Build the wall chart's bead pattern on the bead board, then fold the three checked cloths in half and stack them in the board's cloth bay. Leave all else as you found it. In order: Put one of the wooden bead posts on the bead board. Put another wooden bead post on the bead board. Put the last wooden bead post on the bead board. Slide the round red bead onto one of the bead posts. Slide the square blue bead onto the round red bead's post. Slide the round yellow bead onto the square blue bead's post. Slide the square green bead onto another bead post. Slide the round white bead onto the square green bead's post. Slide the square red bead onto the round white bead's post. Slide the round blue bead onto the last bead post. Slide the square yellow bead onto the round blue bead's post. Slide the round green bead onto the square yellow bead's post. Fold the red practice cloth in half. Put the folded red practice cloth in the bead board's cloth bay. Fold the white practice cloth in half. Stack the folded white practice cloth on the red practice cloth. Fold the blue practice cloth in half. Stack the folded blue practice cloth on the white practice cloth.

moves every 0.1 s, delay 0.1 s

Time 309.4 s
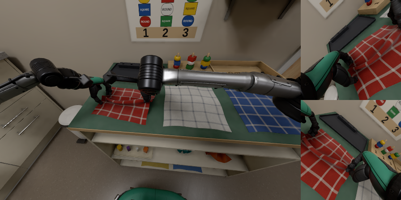C546 R491577323494600502507499600000t512545619i522541622m505558622r490543556l478542551e577534283 L440581334506600500469502405047t515484625i524422625m506423625r490459564l478460558e372543249 E506531

L500499500l500500501
Lr500501501
L500498501
L500498501l501501501
L500497501
L501497501
L501497501
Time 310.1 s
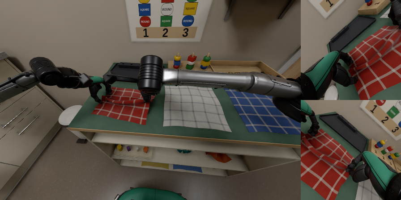C546 R491577323494600502507499600000t512545619i522541622m505558622r490543556l478542551e577534283 L440580334506600500469502405046t515484625i524423625m506423625r490460566l479461559e372543249 E506531

L500498501
hold
L500499500
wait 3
L501500500t500494500i500504500m500505500
L502501501
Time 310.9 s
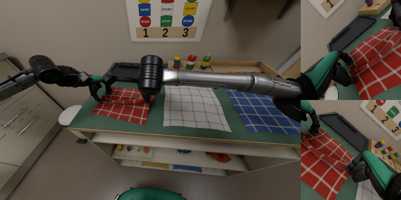C546 R491577323494600502507499600000t512545619i522541622m505558622r490543556l478542551e577534283 L440579335506600500469502405046t515484625i524423625m506423625r490460566l479461560e372543250 E506531

L503503501i500504500
L503505500t500495499i500504500m500505500
L503507500i500504500
L501508500t500496499i500501500m500502500
L500508500t501487497i499505499m500505498r500500498l500499498
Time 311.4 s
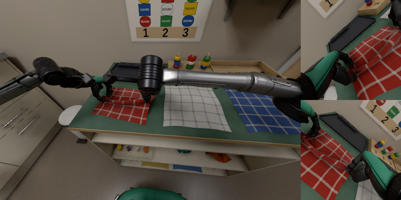C546 R491577323494600502507499600000t512545619i522541622m505558622r490543556l478542551e577534283 L441581335506600500469502405031t515476624i524429625m506430625r490460566l479461560e373545251 E506531

L500507500t500499500i500501500m500501500r501500500l500499500
L500505499t500493499i500505499m500505499r500500498l500500499
L500505499t501490498i500507499m500508499r500500497l500500497
Lt500492498i500506499m500506499l501500497
Lt500495499i500502500r500500497
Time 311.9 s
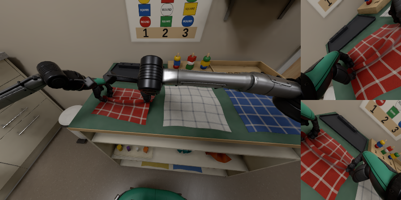C546 R491577323494600502507499600000t512545619i522541622m505558622r490543556l478542551e577534283 L441583336506600501469503405019t516468623i523435624m506434624r490460564l479461558e372545250 E506531

Lt500498500m500501500r500500497l501499498
Lt500500501m500500501l500500498
Lt500501501i500499501r500499498l500500498
Lt500499500m500501500l500500499
Lt501488497i499506499m500506499l500499500
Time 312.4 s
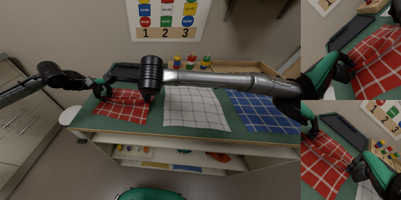C546 R491577323494600502507499600000t512545619i522541622m505558622r490543556l478542551e577534283 L441583336506600500469502405015t515467623i523436625m506438624r490460560l479460554e372545251 E506531

Lt502476491i498513496m499512496r500499499l500499500
Lt503470487i498515495m499514494l500499499
Lt503477489i499512496m499512495r500499498l500499498
hold
Lt503477489m500511495r499499498l500499498
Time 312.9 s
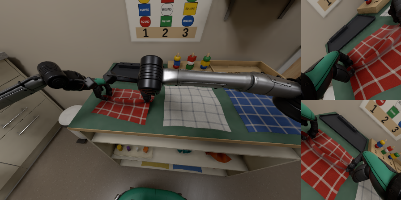C546 R491577323494600502507499600000t512545619i522541622m505558622r490543556l478542551e577534283 L441583336506600501469503405000t516458621i523443624m505444622r490458558l478459552e372545250 E506531

Lt503476488i498513495m500512495
Li498514495
Lt502475488r500499499
Lm500513494
Lt502474487i496515494
R500497501 L501502499m499513494
R500494501 L501498499t502473487
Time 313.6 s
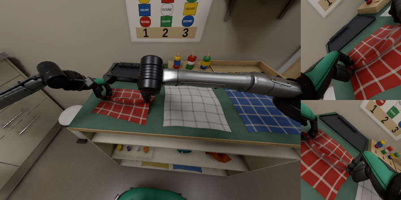C546 R491577323494600502507499600000t512545619i522541622m505558622r490543556l478542551e577534283 L441583336506600501469503405000t518459622i524443625m507446623r490457556l478458551e373545250 E506531

R500490501 L500492499
R500486500501500499500 L499486499
R500481500503500499500 L499479498501500500500i498518493m502512494
R500478500504501499500e498493501 L499476498503500500500
R500476500505501499500 L500474499504501499500
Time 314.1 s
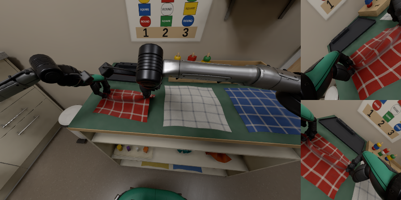C546 R491570323495600504507496600000t512545619i522541622m505558622r490543556l478542551e576531283 L441577335506600501469503405000t518457622i523441625m505448623r490457556l478458551e372544250 E506531

R500476500505500499500 L500474499505501499500t501473486i497519492m499512493
R500476500505500499500 L500473499505500499500
R500477500505500499500 L499474498506500499500
R500479500507499499500 L499476498506500498500i498520492
R500482501508498499500 L500479498507499498500
